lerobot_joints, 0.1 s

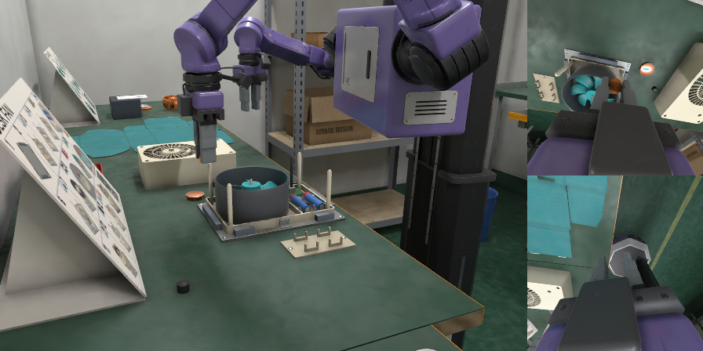R joints 137 113 53 139 32 137 -143, 312 -385 918, 0 0 -100, -85 -53 0, 31. L joints 146 10 26 107 -15 -56 67, 474 125 923, 1 -1 -100, 23 -97 1, 25. Torso joints 694. Base. Camera 508 963 1163, -16 -93 -32, -98 17 -1
{"right_j1.pos": 137.3, "right_j2.pos": 113.1, "right_j3.pos": 52.6, "right_j4.pos": 138.6, "right_j5.pos": 32.5, "right_j6.pos": 136.9, "right_j7.pos": -143.0, "right_grip.pos": 33, "left_j1.pos": 146.0, "left_j2.pos": 9.8, "left_j3.pos": 26.4, "left_j4.pos": 107.1, "left_j5.pos": -15.0, "left_j6.pos": -56.1, "left_j7.pos": 66.9, "left_grip.pos": 26, "t1.pos": 693.6, "forward.pos": 0.0, "left.pos": 0.0, "turn_left.pos": 0.0}

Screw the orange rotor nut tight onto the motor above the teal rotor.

{"right_j1.pos": 137.3, "right_j2.pos": 113.1, "right_j3.pos": 52.6, "right_j4.pos": 138.7, "right_j5.pos": 32.4, "right_j6.pos": 136.9, "right_j7.pos": -143.0, "right_grip.pos": 33, "left_j1.pos": 150.3, "left_j2.pos": 11.6, "left_j3.pos": 25.4, "left_j4.pos": 114.2, "left_j5.pos": -16.4, "left_j6.pos": -53.7, "left_j7.pos": 67.5, "left_grip.pos": 0, "t1.pos": 693.7, "forward.pos": -0.1, "left.pos": 0.0, "turn_left.pos": 0.0}
